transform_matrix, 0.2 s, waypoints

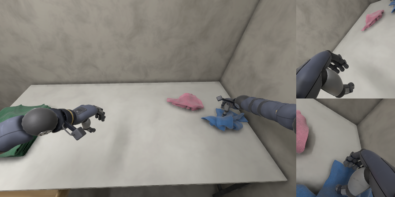R 670 -497 841, 2 -1 -100, 93 -36 2, 56, tips 15 11 124, 21 83 125, 4 82 125, -12 83 121, -28 85 109. L 439 215 1033, 12 -6 -99, -90 42 -13, 39, tips 15 -20 124, 21 -74 125, 4 -74 125, -13 -75 122, -28 -78 109. Base. Head 0 45. Camera 131 0 1494, 71 0 -71, 0 -100 0
right matrix: 0.359 0.933 0.015 0.670 0.933 -0.359 -0.010 -0.497 -0.003 0.018 -1.000 0.841; gripper: 0.056; thumb: 0.015 0.011 0.124; index: 0.021 0.083 0.125; middle: 0.004 0.082 0.125; ring: -0.012 0.083 0.121; little: -0.028 0.085 0.109
left matrix: -0.422 -0.898 0.122 0.439 -0.907 0.418 -0.056 0.215 -0.001 -0.134 -0.991 1.033; gripper: 0.039; thumb: 0.015 -0.020 0.124; index: 0.021 -0.074 0.125; middle: 0.004 -0.074 0.125; ring: -0.013 -0.075 0.122; little: -0.028 -0.078 0.109
base: 0.000 0.000 0.000
head: -0.001 0.785

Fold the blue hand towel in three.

right matrix: 0.464 0.886 0.019 0.668 0.886 -0.464 -0.012 -0.495 -0.001 0.023 -1.000 0.839; gripper: 0.057; index: 0.021 0.082 0.125; ring: -0.012 0.084 0.121; little: -0.028 0.084 0.109
left matrix: -0.421 -0.899 0.119 0.440 -0.907 0.418 -0.056 0.215 0.001 -0.131 -0.991 1.032; gripper: 0.040; index: 0.021 -0.075 0.125; ring: -0.013 -0.076 0.122; little: -0.028 -0.077 0.109
head: -0.005 0.787
